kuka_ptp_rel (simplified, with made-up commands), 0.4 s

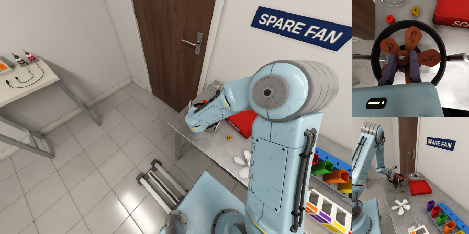R joints -43 37 22 125 -126 59 -46, 406 380 90, 74 12 -66, 15 -99 -1, 28. Torso joints 485. Camera -7 233 661, 42 38 -83, 67 -74 0

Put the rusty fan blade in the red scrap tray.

PTP_REL {A1 0.20, A2 -1.57, A3 0.28, A4 -0.16, A5 1.97, A6 -0.86, A7 -1.70}
GRIP(0.0)
